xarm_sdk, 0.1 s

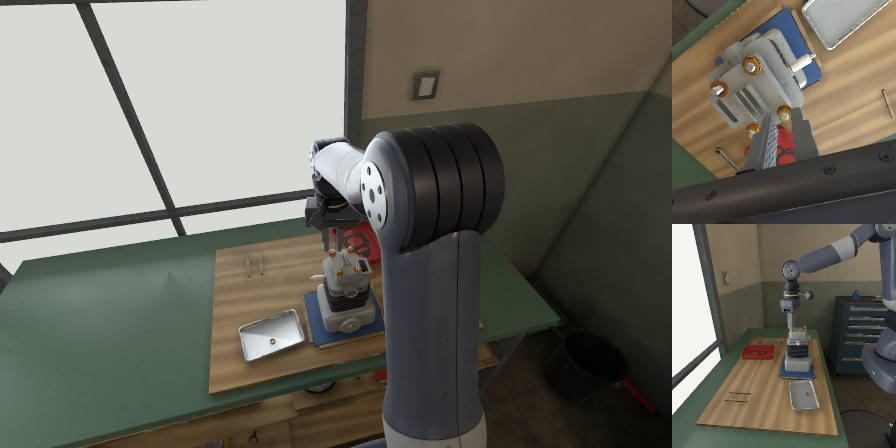R 528 16 245, -1 0 -100, 26 97 0, 18. Base. Camera 23 133 758, 73 -18 -65, -24 -97 0
arm.set_servo_cartesian([527.6, 15.7, 245.0, -179.8, -0.3, 165.1])
arm.set_gripper_position(139)
base.move(0.0, 0.0, 0.0)

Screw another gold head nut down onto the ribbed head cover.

arm.set_servo_cartesian([527.1, 15.5, 242.5, -179.7, -0.4, 194.6])
